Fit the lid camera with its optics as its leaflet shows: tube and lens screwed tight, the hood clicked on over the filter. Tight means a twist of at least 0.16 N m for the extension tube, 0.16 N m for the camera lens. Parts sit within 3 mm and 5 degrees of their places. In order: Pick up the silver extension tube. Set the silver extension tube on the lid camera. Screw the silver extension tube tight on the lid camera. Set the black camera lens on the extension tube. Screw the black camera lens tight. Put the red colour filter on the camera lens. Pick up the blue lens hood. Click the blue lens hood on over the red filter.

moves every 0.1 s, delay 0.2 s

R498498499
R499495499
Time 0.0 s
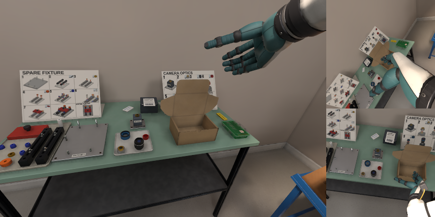C529 R538512344427543553567533566096t515488623i521606624m504606625r487607622l472604602e611516256

R500487498e503493500
R500479498501500500500e503483499
R499473498e503475498
R498478499e503476501
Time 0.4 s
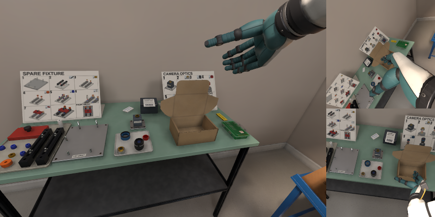C528 R538511344427543553567533566096t515488623i521606624m504606625r487607622l472604602e610515256

R497484501499500500500e503481503
R497493502
hold
R498500501
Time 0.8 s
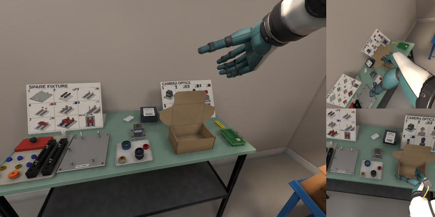C527 R535513348427543553567533566096t515488623i521606624m504606625r487607622l472604602e608515260

hold
hold
hold
hold
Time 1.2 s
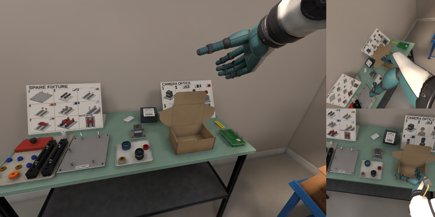C527 R535513348427543553567533566096t515488623i521606624m504606625r487607622l472604602e608515259

Ri501500500r500489501l500498501
Ri502500500m501500500r500458494l502476507
Ri502500500m502500500r502437467l506446496
Rm502500500r503451448l507440468
Rl505464455
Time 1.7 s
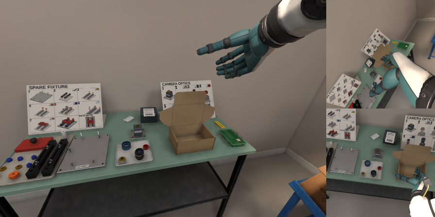C527 R535513348427543553567533566096t515488623i523605624m505606625r487575619l473587608e608515259

Rl501490466
Rl500501485
Rr500500498
Rr500501496l500501497 B500499503
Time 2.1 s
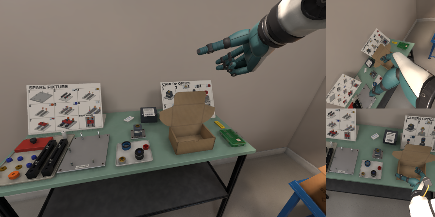C527 R535513348427543553567533566096t515488623i523606624m506606625r490539571l479538564e608515259

B501496511
Rr500500498 B502492523
Rr500500499 B504488536
B505485547
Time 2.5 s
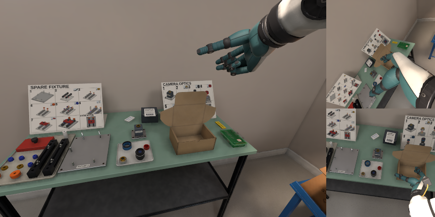C527 R535513348427543553567533566096t515488623i523606624m506606625r490540567l478539559e609515262

B506482556
B507479565
B508476571
B509475577
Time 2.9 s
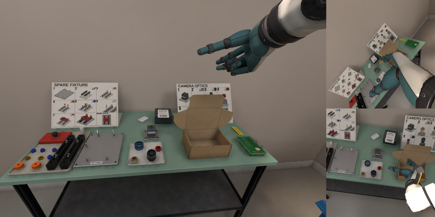C527 R535513349427543553567533566096t515488623i523606624m506606625r490540566l478539559e608515263

B509474581
B509473583
B509473582
B509474579
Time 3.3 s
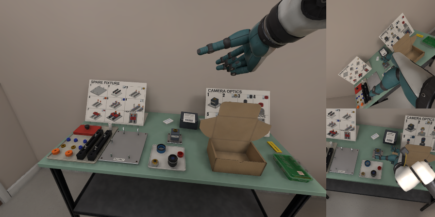C527 R535513348427543553567533566096t515488623i523606624m506606625r490540566l478539559e608515263

B509476576
B508477571
B507480562
B506483553
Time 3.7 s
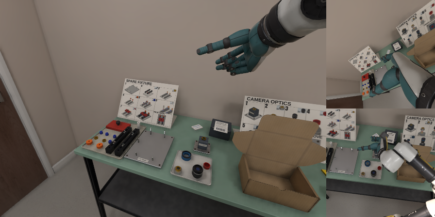C527 R535513348427543553567533566096t515488623i523606624m506606625r490540566l478539559e607515262

B505485545
B503489533
B502493521
hold
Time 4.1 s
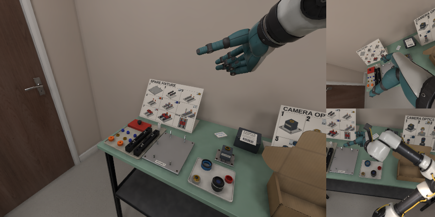C527 R535513348427543553567533566096t515488623i523606624m506606625r490540566l478539559e608514260

hold
hold
B498498503
B494492512
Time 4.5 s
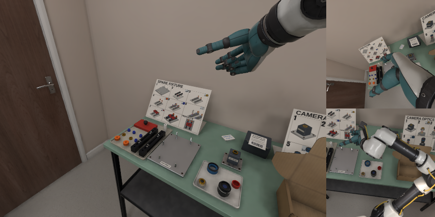C527 R535513348427543553567533566096t515488623i523606624m506606625r490540566l478539559e608515259

B488485523
B482478533
B478474539
B478473540
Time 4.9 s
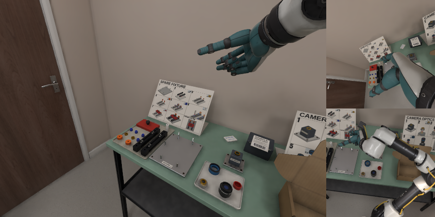C527 R536513349427543553567533566096t515488623i523606624m506606625r490540566l478539559e611516261

B479475537
B484481529
B490488519
hold
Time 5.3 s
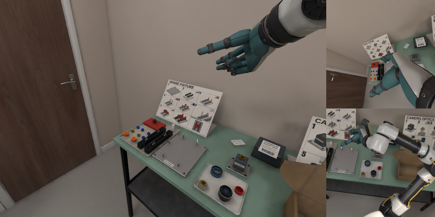C527 R535513348426543553567534566096t515488623i523606624m506606625r490540566l478539559e608515260

hold
hold
hold
hold
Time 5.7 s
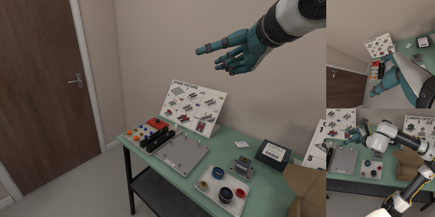C527 R534513348427543553567533566096t515488623i523606624m506606625r490540566l478539559e608514259

hold
hold
hold
hold
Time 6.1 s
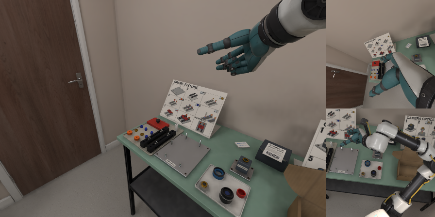C527 R535513348426543553567534566096t515488623i523606624m506606625r490540566l478539559e608515259

hold
hold
R499509500497502499500t500509501i500488501m500491500
R499521501494504497500t500512501i500485501m500488500
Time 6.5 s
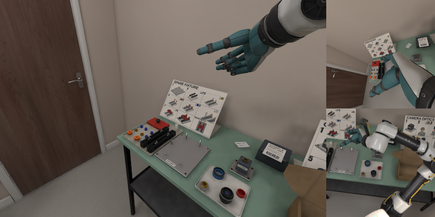C527 R535513348427543553567533566096t515488623i523606624m506606625r490540566l478539559e608515259

R498536502490507495500t500514501i500487500m500488500
R498546503487509493500t500512500i501489500m500488500
R499552503486510492500t500512500i501488500m500488500
R500553502485510491500t500512500i500489500m500488500
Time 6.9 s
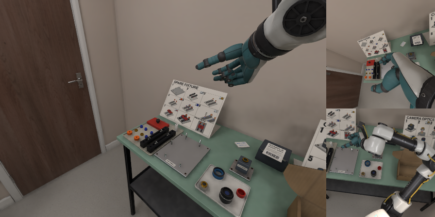C527 R536526349434553553574537556071t515504625i523588625m506591625r490540566l478539559e607514262

R501552502486510492500t500510500i500495500m500490500
R502552501485510491500t500503500i500497500m500495500
R502552501486509491500t500502500m500497500
R503551500485509491500t500502500i500497500
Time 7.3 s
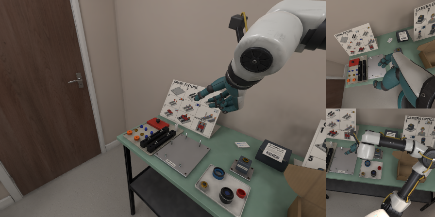C527 R537549350448570549585537538047t515516624i524578625m506578625r490540566l478539559e603511270

R503551500486509491500t500510499i499494499m500495499r500501498l501500498
R505551500485510490500t500503500i500498500m500498500r500501500l501500500
R505550499486509490500t500498500i500502500m500501500
R505549499486509490500r500500501l500500501
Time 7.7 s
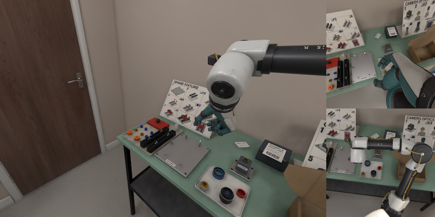C527 R540571350463584539593532519037t515522624i523573625m506574625r490541565l479539558e594507280

R506550498486509490500m500501500
R507551498486509490500
R507551498486508490500
R508550497486508490500
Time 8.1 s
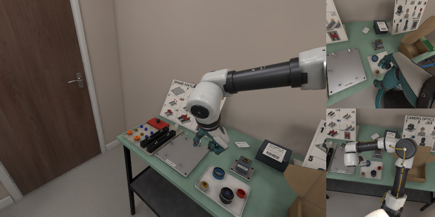C527 R543592349479595525598521502044t515517624i524576625m506576625r490541566l479539559e583506293

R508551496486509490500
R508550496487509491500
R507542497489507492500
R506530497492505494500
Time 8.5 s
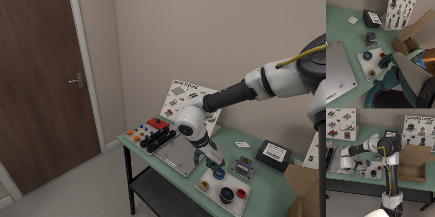C527 R547613347494600507599507488044t515517624i524576625m506576625r490541566l479539559e568511309

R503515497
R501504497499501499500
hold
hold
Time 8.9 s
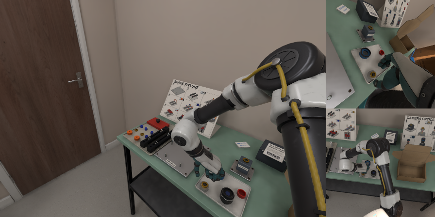C527 R549622346500600500599500483044t515517624i524576625m506576625r490541566l479539559e563516314

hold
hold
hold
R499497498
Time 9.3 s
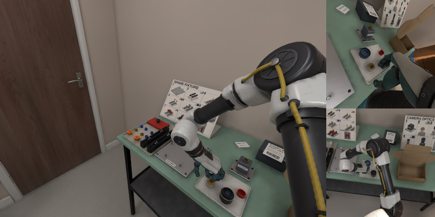C527 R549622346500600500599500483044t515517624i524576625m506576625r490541566l479539559e562516314

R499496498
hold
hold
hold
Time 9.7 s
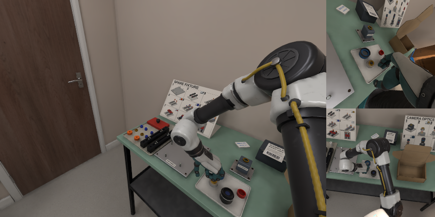C527 R549621346500600500599500483044t515517624i524576625m506576625r490541566l479539559e562515314

R516501505
R532504511
R535511511
R524517507
R511524503
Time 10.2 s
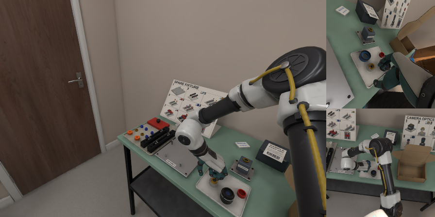C527 R557623349500600500599500483044t515517624i524576625m506576625r490541566l479539559e573521314

R503527500
R499524499
R499516499
R500507499
